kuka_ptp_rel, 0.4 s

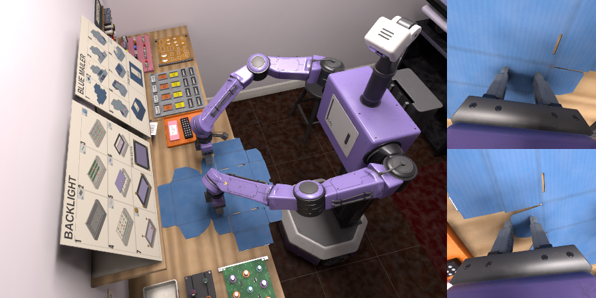R joints 94 27 67 65 -46 -80 56, 620 -159 29, 0 16 -99, 2 99 16, 35. L joints 91 8 68 50 -49 -88 65, 626 71 15, 0 0 -100, 1 100 0, 50. Torso joints 721. Base. Camera 661 615 1184, -8 -57 -82, -97 23 -6

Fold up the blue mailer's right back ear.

R: PTP_REL {A1 -0.40, A2 0.21, A3 3.84, A4 0.34, A5 2.72, A6 0.42, A7 -0.53}
R: GRIP(33.8)
L: PTP_REL {A1 -0.28, A2 -0.11, A3 -0.05, A4 -0.29, A5 -0.15, A6 0.20, A7 -0.22}
L: GRIP(50.0)
SET_torso({t1 2.4})
